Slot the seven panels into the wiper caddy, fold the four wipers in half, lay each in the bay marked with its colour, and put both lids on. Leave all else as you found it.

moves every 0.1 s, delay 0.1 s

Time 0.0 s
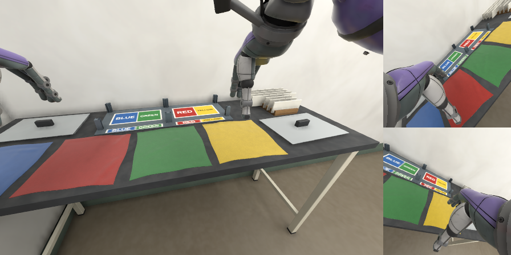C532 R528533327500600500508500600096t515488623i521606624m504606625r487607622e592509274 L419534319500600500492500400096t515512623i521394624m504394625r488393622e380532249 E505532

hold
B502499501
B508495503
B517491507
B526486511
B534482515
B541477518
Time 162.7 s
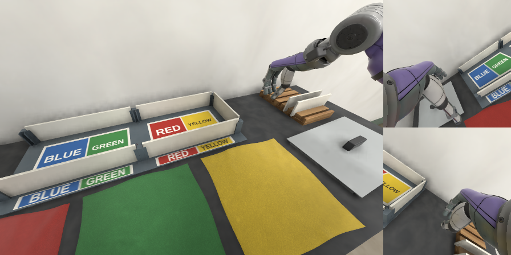C541 R566561358497600507464492593013t516532624i521560625m504561625r488561621e617532273 L388530276500600500535500406096t515512623i521394624m504394625r488393622e380529196 E480541

B500459500
B500460500
B500461499
B500462499
B500463500
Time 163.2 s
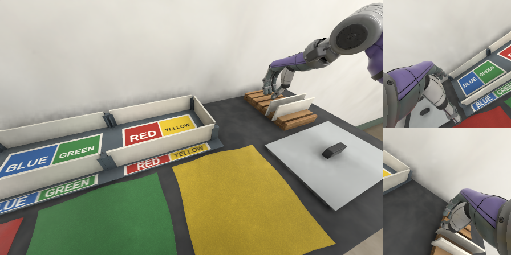C541 R566561358497600507464492593013t516532624i521560625m504561625r488561621e618532273 L388530276500600500535500406096t515512623i521394624m504394625r488393622e380529197 E480541

B500466500
B500470500
B500473500
B500476500
B500480500
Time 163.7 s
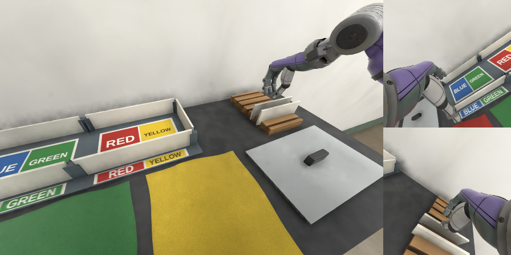C541 R566561358497600507464492593013t516532624i521560625m504561625r488561621e618532273 L388530276500600500535500406096t515512623i521394624m504394625r488393622e381529197 E480541

B500483500
B500488500
B500492499
hold
hold
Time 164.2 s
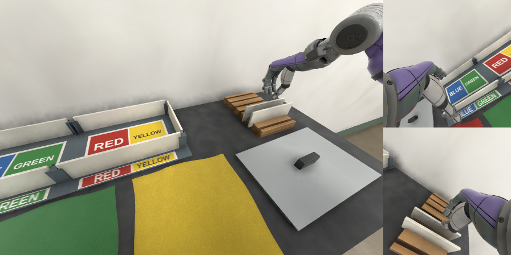C541 R566561358497600507464492593013t516532624i521560625m504561625r488561621e619532273 L388530276500600500535500406096t515512623i521394624m504394625r488393622e381529197 E480541

hold
hold
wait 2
R500501500
R500502500
R499503500
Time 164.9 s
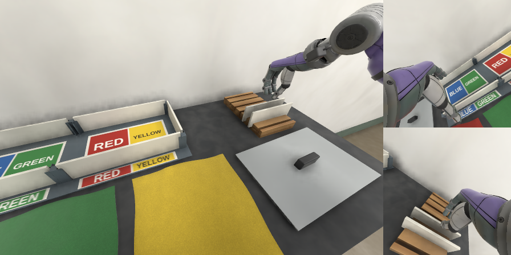C541 R566561358497600507464492593013t516532624i521560625m504561625r488561621e619532273 L388530276500600500535500406096t515512623i521394624m504394625r488393622e382529197 E480541

R499505501
R498506501
R499506501
R499505500501500500500
R499506500
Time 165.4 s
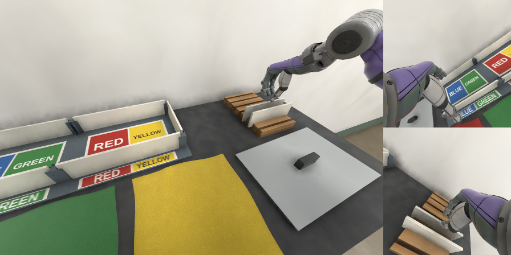C541 R565563358497600507464492593013t516532624i521560625m504561625r488561621e619532274 L388530276500600500535500406096t515512623i521394624m504394625r488393622e382529197 E480541

R498506500
R498506501
R499506501
R500506500
R500506500
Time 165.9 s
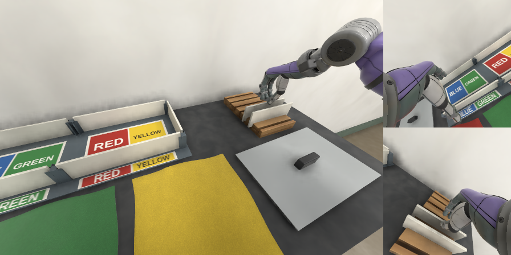C541 R564566359497600508464491593013t516532624i521560625m504561625r488561621e619532273 L388530276500600500535500406096t515512623i521394624m504394625r488393622e382529197 E480541

R500506500
R500506500
R500506500
R500506500
R500505500
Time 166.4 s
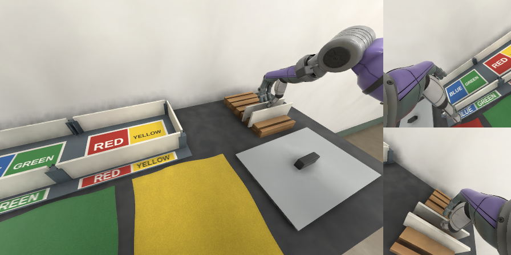C541 R564569359497600508464491593013t516532624i521560625m504561625r488561621e620533273 L388530276500600500535500406096t515512623i521394624m504394625r488393622e382529197 E480541

R500504500
hold
R500501500
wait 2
R500500499t499504500i500496500m500497501r500496500
Rt499505500i500495500m500496501r500495500
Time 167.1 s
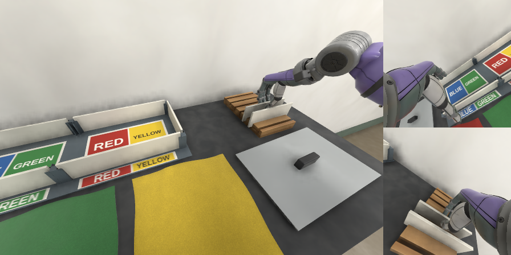C541 R564571359497600508464491593013t516532624i521560625m504561625r488561621e620533273 L388530276500600500535500406096t515512623i521394624m504394625r488393622e382529197 E480541

Rt500505500i500494500m500495500
Rt500505500i500494500m500494500r500495500
Rt501500500i500494500m500494500r500495500
Rt500502499i499498499m500500499r500494500
Rt501511496i499495497m500499498r500499499
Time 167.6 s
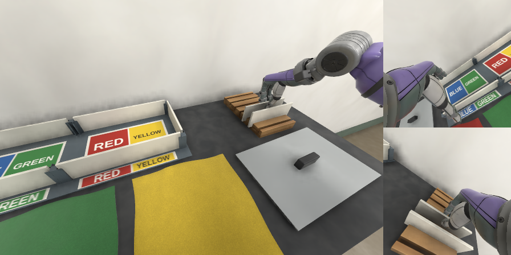C541 R564571358497600508464491593003t515536625i522554626m504554626r488554622e620533273 L388530276500600500535500406096t515512623i521394624m504394625r488393622e382529197 E480541

Rt502521493i499492496m500498498r500498499
Rt503525490i499489494m500495497r500497499
Rt502522491r500497499
Rm501494497r501496498
Rm501494498r501495498
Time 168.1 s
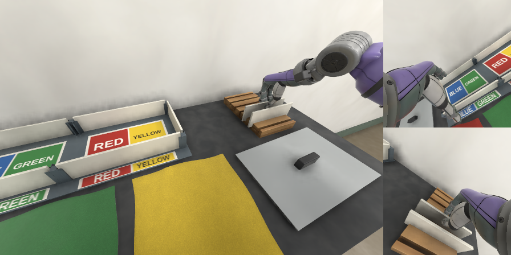C541 R564571358497600508464492593001t515538624i521553625m504554624r487554622e620533273 L388530276500600500535500406096t515512623i521394624m504394625r488393622e382529197 E480541

Rr501496498
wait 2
R500498500
R500496500
R500492500
R500490500
R500489500
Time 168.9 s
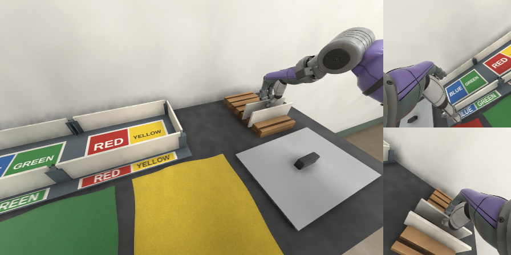C541 R564569358497600508464491593001t515538624i521553625m504554625r488554622e620533273 L388530276500600500535500406096t515512623i521394624m504394625r488393622e382529197 E480541

R500490500
R500491500
R500494500
R500497500
hold
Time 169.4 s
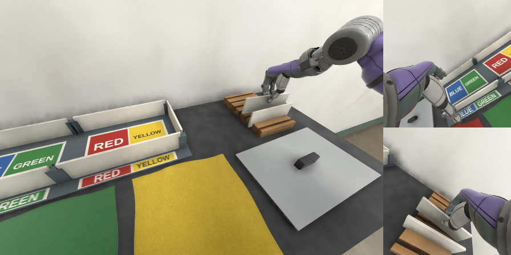C541 R565565358497600508464491593000t516538624i521554626m504553625r488552621e620532273 L388530276500600500535500406096t515512623i521394624m504394625r488393622e382529197 E480541

hold
R500495500
R499489500
R499480500
R499475499500499500500t500520492i499486494m500494497r500499499
R496470499500498500500
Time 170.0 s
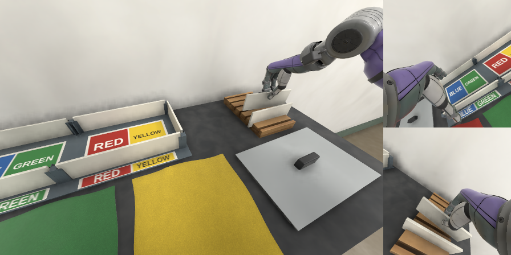C541 R564561358497600508464491593000t516538624i521554626m504553625r488552621e619532274 L388530276500600500535500406096t515512623i521394624m504394625r488393622e382529197 E480541

R490470497500497500500
R476479493500492500500
R464491490500487500500
R456499488500484500500
R455501488500485500500e490496516
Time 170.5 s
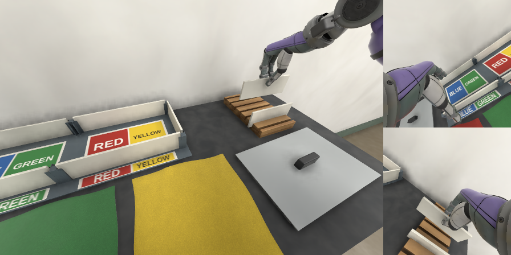C541 R555549356496600508454491588000t515538624i519554626m504553625r488552621e616530279 L388530276500600500535500406096t515512623i521394624m504394625r488393622e382529197 E480541

R455500487500485500500e489496517
R454499487500484500500e487496518
R454501487499484500500e484497520
R455500488499484500500
R455500488500484500500t500520492r500500501
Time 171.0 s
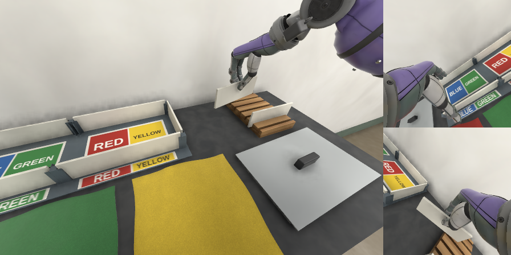C541 R532550349495600506432492572000t515538624i519554626m504553625r488552621e609528288 L388530276500600500535500406096t515512623i521394624m504394625r488393622e382529197 E480541

R456500488500485500500
R455500488500485500500
R456500488500485500500r500498499e474496521
R455500487500484501500e473497520
R456500487500484501500e472498519
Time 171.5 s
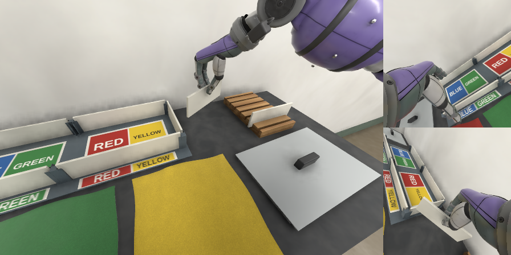C541 R509550343494600504414492551000t515538624i519554626m504553625r488553622e597527299 L388530276500600500535500406096t515512623i521394624m504394625r488393622e382529197 E480541

R455500487500484500500e469498519
R454500488500485500500e465498519
R455500488500485500500e464497517
R456500488500485500500
R456499488500485500500
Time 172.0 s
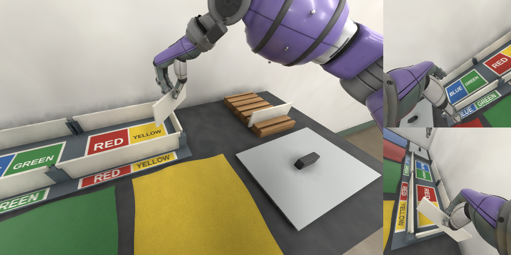C541 R486550336493600502403493525000t515538624i519554626m504553625r487552621e580526309 L388530276500600500535500406096t515512623i521394624m504394625r488393622e382529197 E480541

R456501487500485500500
R455500487500484501500
R455500488500484501500
R455500488500484500500e452498505
R455500488500485500500t499520493e454496501
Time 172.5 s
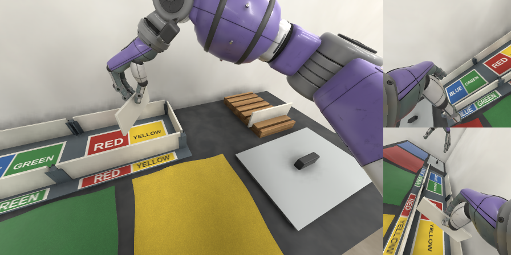C541 R463550329492600500400492497000t515538624i519554626m504553625r487552621e558527315 L388530276500600500535500406096t515512623i521394624m504394625r488393622e382529197 E480541

R455499487500485500500
R455500487500485500500
R455501487500485500500
R456502488500486500500
R458504488500489501500
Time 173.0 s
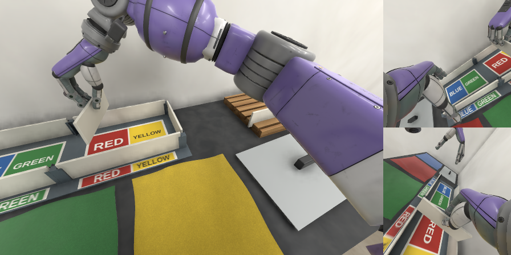C541 R440550323494600497405493470000t514538625i519554626m504553625r487552621e532526313 L388530276500600500535500406096t515512623i521394624m504394625r488393622e382529197 E480541

R461507490500492501500e457494481
R465510491e462491482
R473509493501499500500e474492484
R480508495e480497488
R487505497e488498491
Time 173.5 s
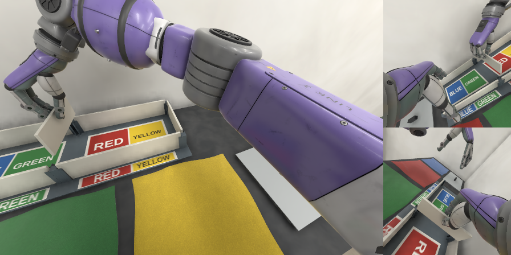C541 R421554317494600496409493458000t514538625i519554626m504553625r487552621e510523304 L388530276500600500535500406096t515512623i521394624m504394625r488393622e382529197 E480541

R493504499
hold
hold
hold
R500499500501500500500
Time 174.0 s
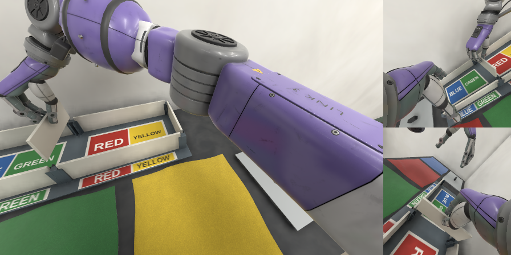C541 R417556316494600497409493458000t514538625i519554626m504553625r487552621e506523301 L388531276500600500535500406096t515512623i521394624m504394625r488393622e382529197 E480541

hold
R501500499503499500500
R501500499504498500500
R501500499504497500500
R501500498504497500500
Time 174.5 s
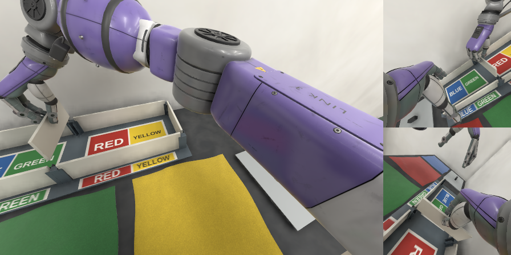C541 R417556316494600501410495457000t514538625i519554626m504553625r487552621e507523302 L388531276500600500535500406096t515512623i521394624m504394625r488393622e382529197 E480541

R501502498503498500500
R500504499502499500500
R500505499
R500505499
Rt498520492
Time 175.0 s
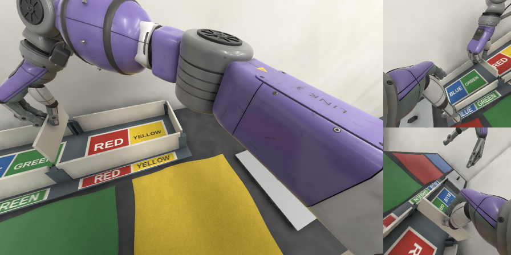C541 R417558316494600505411496454000t514538625i519554626m504553625r487552621e508523302 L388531276500600500535500406096t515512623i521394624m504394625r488393622e382529197 E480541

hold
hold
R500500500
R500501500501500500500
R500502500
R500503500
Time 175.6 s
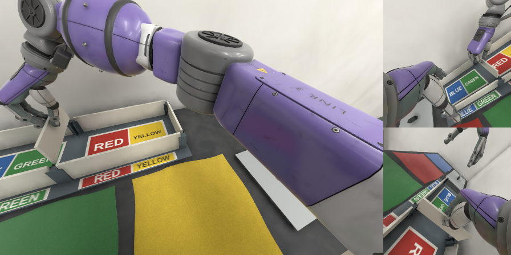C541 R417559316494600505411497454000t514538625i519554626m504553625r487552621e508524303 L388531276500600500535500406096t515512623i521394624m504394625r488393622e382529197 E480541

R500504500
R500505499
R500504498
R501503498
hold
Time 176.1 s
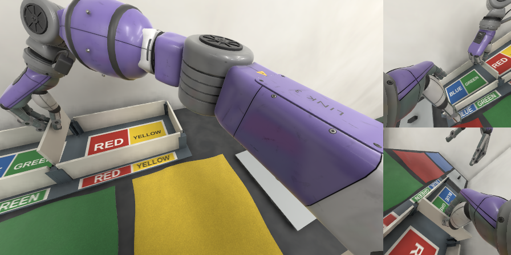C541 R417561315494600506411497454000t514538625i519554626m504553625r487552621e509525303 L388531276500600500535500406096t515512623i521394624m504394625r488393622e382529197 E480541

hold
hold
R500500499
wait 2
R500500500
R499501500499499499500
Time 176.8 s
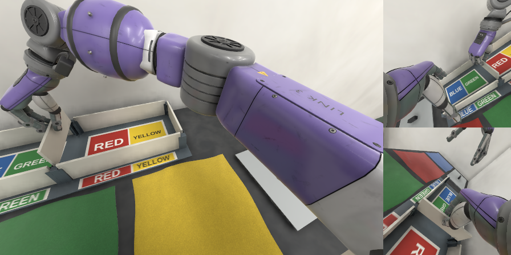C541 R418561315494600506411497454000t514538625i519554626m504553625r487552621e510525304 L388531276500600500535500406096t515512623i521394624m504394625r488393622e382529197 E480541

R499502500498500499500
R499502501498500499500
R500502501498500499500
R500501501498500499500
R500502501498500500500
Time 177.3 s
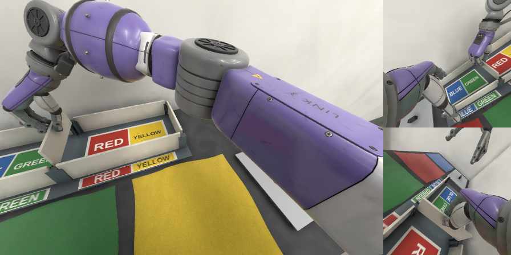C541 R417562315495600503411497454000t514538624i519554626m504553625r487552621e508526302 L388531276500600500535500406096t515512623i521394624m504394625r488393622e382529197 E480541

R499502501498500500500
R499503501
R499503501
R500503501
hold
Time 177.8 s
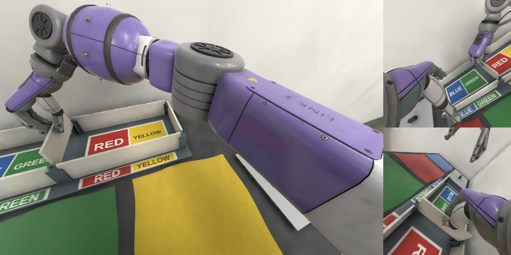C541 R417564316496600500411496454000t514538624i519554626m504553625r487552621e506527302 L388531276500600500535500406096t515512623i521394624m504394625r488393622e382529197 E480541

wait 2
R500500500
R500501500
R500502500499500500500
R501503500
R501504500
R501506501
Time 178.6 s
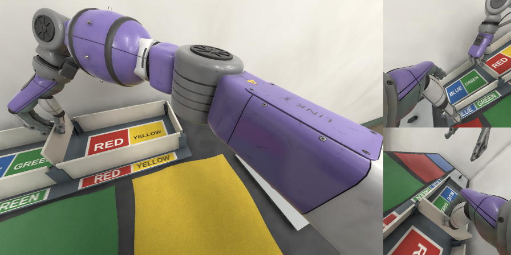C541 R417565316496600500411496454000t514538624i519554626m504553625r487552621e506528302 L388531276500600500535500406096t515512623i521394624m504394625r488393622e382529197 E480541

R500506500
R500506500
R500506500
R500506500
R500505500
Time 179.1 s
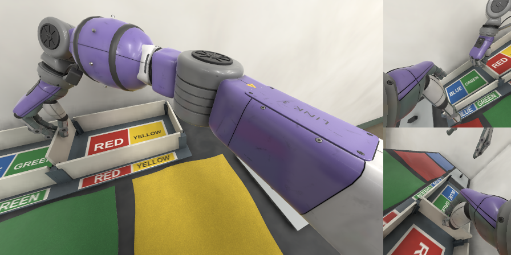C541 R417567316496600500411496454000t514538624i519554626m504553625r487552621e507529302 L388531276500600500535500406096t515512623i521394624m504394625r488393622e382529197 E480541

R500505500
R500506500
R500506500
R500506500
R500506500e501500501
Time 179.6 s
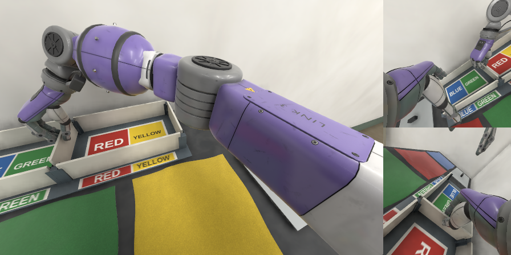C541 R417571316496600500411496454000t514538624i519554626m504553625r487552621e507531302 L388531276500600500535500406096t515512623i521394624m504394625r488393622e382529197 E480541

R500506500t500520492r500499500
R500504500
R500503500499500500500
R500502500
hold
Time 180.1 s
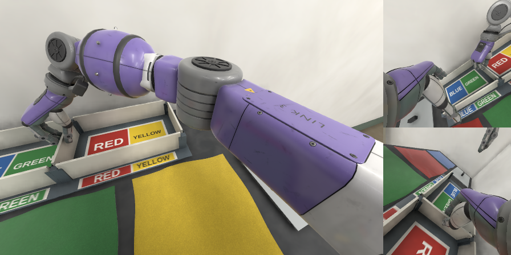C541 R417573316495600499411496454000t514538624i519554626m504553625r487553622e507532303 L388530276500600500535500406096t515512623i521394624m504394625r488393622e382529197 E480541

hold
Rt499511496i500492497m500497498
Rt500501500i500499500m500499500r500499500
Rt500499500i500501500m500501500r500501500
Rt500499500i500502500m500502500r500502500
Rt500499500i500502500m500502500r500503500
Rt500498500i500503500m500503500r500504500
R500501500t500496499i500504499m500505500r500507500
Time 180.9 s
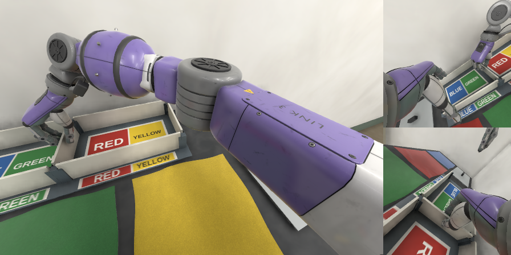C541 R417573316496600499411495454005t514536625i519557626m504555625r487554622e507532303 L388530276500600500535500406096t515512623i521394624m504394625r488393622e382529197 E480541

Rt501497499i501504499
Rt501498500i501502500
hold
hold
Ri501500500
R500497500
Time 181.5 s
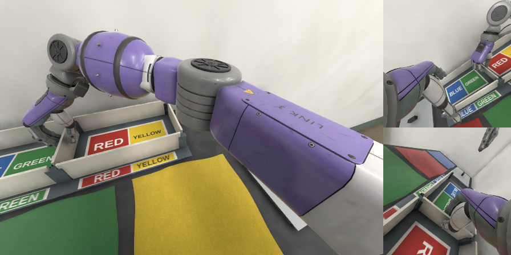C541 R417574316496600499411495454013t515532625i520561625m504560625r487561622e507532303 L388530276500600500535500406096t515512623i521394624m504394625r488393622e382529197 E480541

R500492500
R500487500
R500482500
R500480500
R500482500
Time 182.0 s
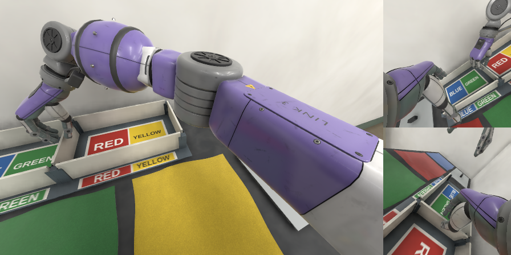C541 R417568316495600499411495454013t515532625i521561625m504560625r487561622e507530302 L388530276500600500535500406096t515512623i521394624m504394625r488393622e382529197 E480541

R500488500
hold
hold
hold
R505500501500502500500
